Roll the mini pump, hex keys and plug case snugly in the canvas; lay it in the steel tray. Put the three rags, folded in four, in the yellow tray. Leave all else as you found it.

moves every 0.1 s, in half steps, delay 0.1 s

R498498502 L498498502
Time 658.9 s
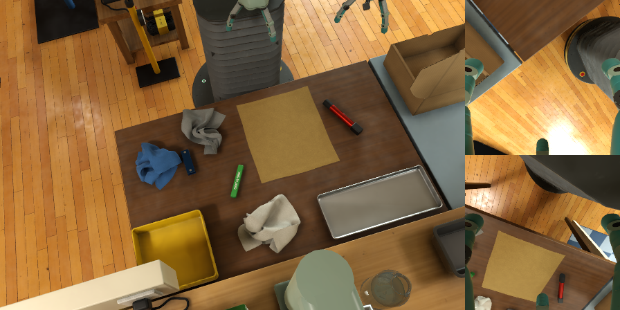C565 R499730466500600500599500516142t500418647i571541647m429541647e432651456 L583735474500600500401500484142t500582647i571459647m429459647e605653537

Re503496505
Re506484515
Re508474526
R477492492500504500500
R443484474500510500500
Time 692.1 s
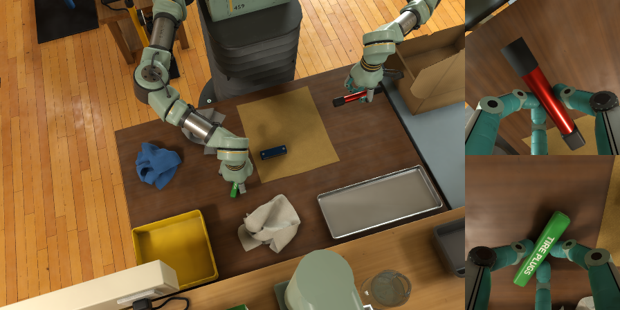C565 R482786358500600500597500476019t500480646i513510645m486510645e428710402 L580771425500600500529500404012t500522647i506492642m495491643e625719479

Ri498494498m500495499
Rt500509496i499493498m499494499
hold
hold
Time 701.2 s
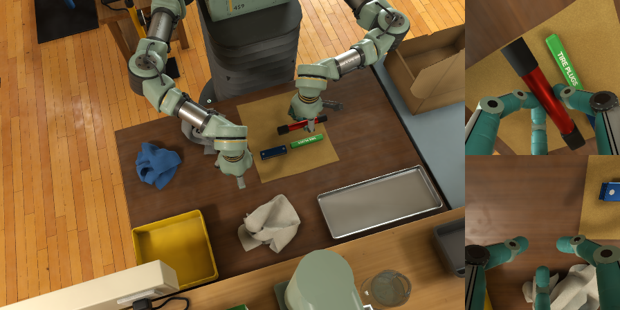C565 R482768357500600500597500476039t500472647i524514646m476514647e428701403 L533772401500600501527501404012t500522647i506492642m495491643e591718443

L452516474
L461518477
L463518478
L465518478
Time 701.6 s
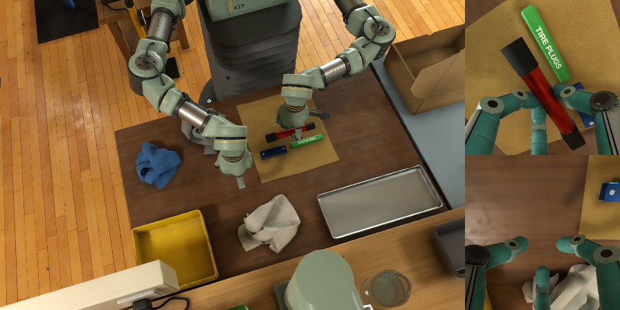C565 R482768357500600500597500476039t500472647i524514646m476514647e428701402 L524775396500600501528501404012t500522647i506492642m495491643e581720438

L474524486
L485528493
L496524499
hold
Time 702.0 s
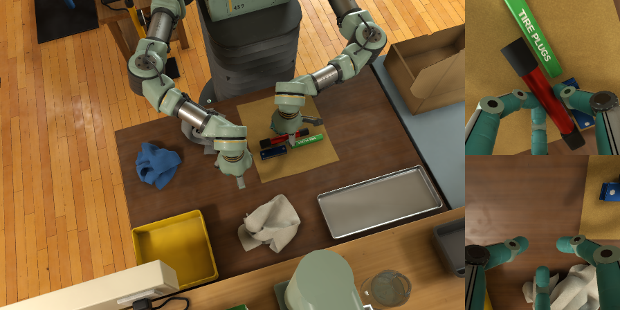C565 R482769357500600500597500476039t500472647i524514646m476514647e428701402 L520779394500600501528500404012t500522647i506492642m495491643e576723437

hold
hold
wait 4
L504496503
hold
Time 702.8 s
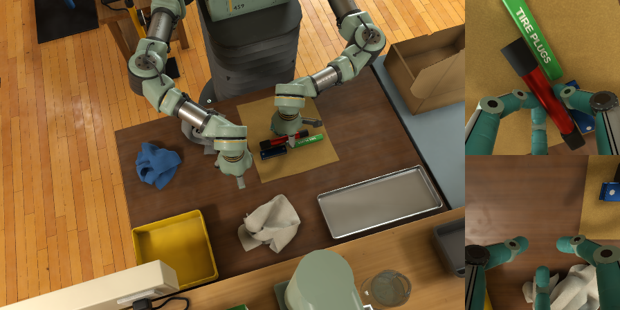C565 R482769357500600500597500476039t500472647i524514646m476514647e428701402 L520781394500600500527500404012t500522647i506492642m495491643e576725437

hold
hold
L501502504
L501508504
L501512504
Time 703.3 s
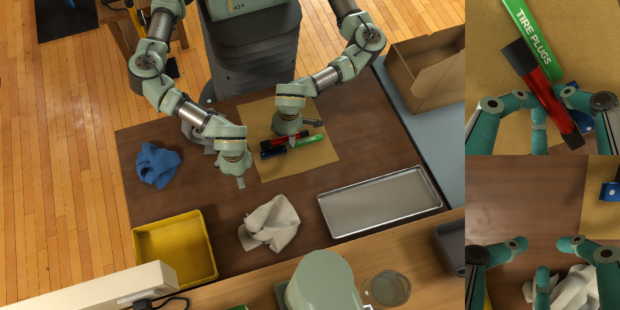C565 R482769357500600500597500476039t500472647i524514646m476514647e428701402 L521781394500600500527500404012t500522647i506492642m495491643e576725437

L501514504
L501514504
L501514504
hold
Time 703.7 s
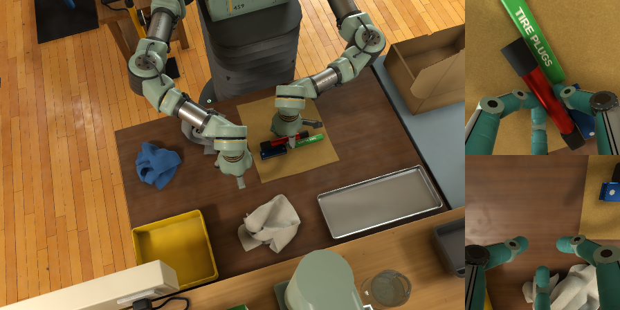C565 R482769357500600500597500476039t500472647i524514646m476514647e428701402 L521783394500600500527500404012t500522647i506492642m495491643e576727437

L500504502
hold
hold
hold
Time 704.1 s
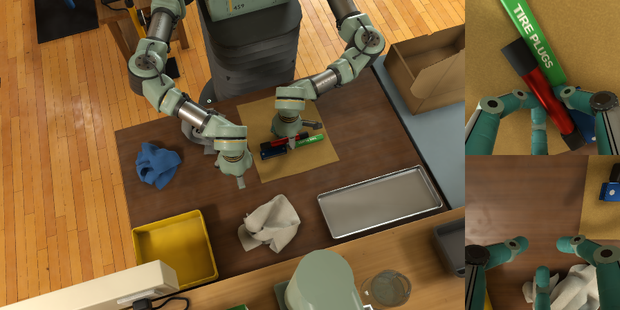C565 R482769357500600500597500476039t500472647i524514646m476514647e428701402 L521785394500600500528500404012t500522647i506492642m495491642e576728437

Lt500481491i488511491m513511490
Lt500493497i496504497m505504497
Lt500501500i501500500m499500500
Lt500502500i502499500m498499500
Lt500503500i502499500m497499500
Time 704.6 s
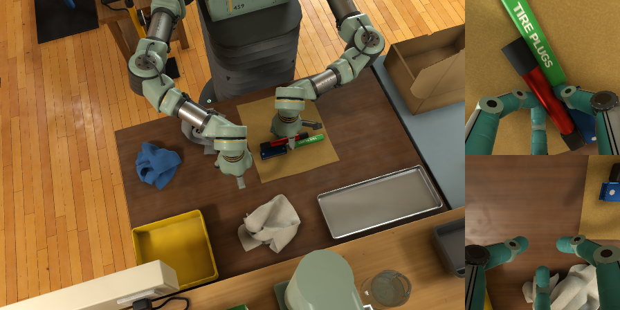C565 R482768357500600500597500476039t500472647i524514646m476514647e428701402 L521785394500600500528500404015t500524647i507491642m494491643e576728437

Lt500503500i503498500m497498500
Lt500506499i512496502m486495502
Lt500504499i513496503m486496503
Lt500500499i512497504m488498503
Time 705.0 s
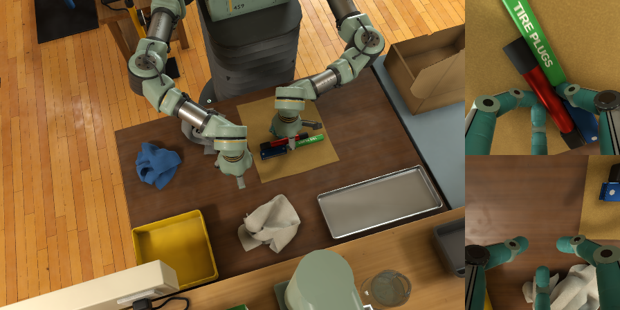C565 R482768357500600500597500476039t500472647i524514646m476514647e428701402 L521785394500600500527500404024t500528647i511489643m489488643e576728437

L502498502t500498500m493499502
hold
Li502500500
hold
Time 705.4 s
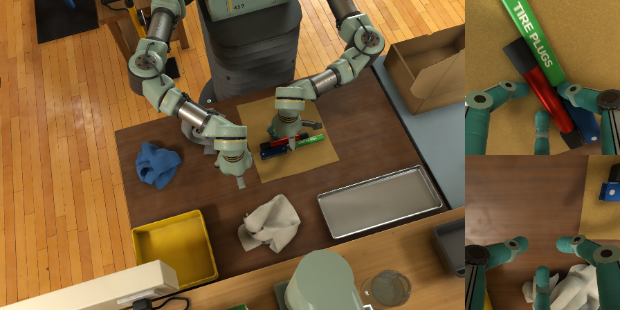C565 R482769357500600500597500476039t500472647i524514646m476514647e428701402 L521785394500600500527500404039t500528646i523486646m477486646e576728437

Li501500500
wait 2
L501484504
L501470504
L502458502
L502454502
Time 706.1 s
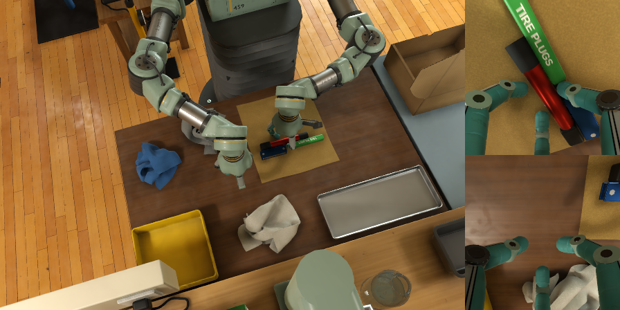C565 R482769357500600500597500476039t500472647i524514646m476514647e428701402 L521783394500600500527500404040t500528646i524486647m476486646e576727437

L500452502
L500454502
L500466502500502500500
hold
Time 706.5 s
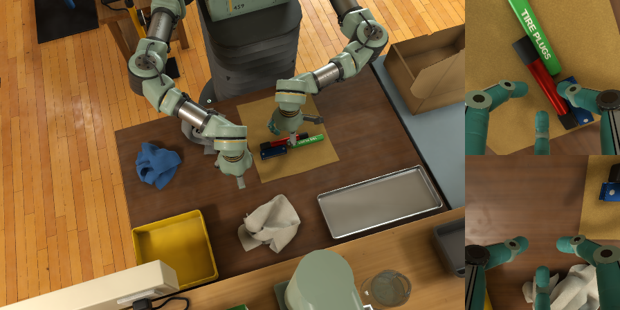C565 R482768357500600500597500476039t500472647i524514646m476514647e428701402 L521776394500600500527500404040t500528646i524486647m476486646e577722437

L502490502
L502494502
hold
hold
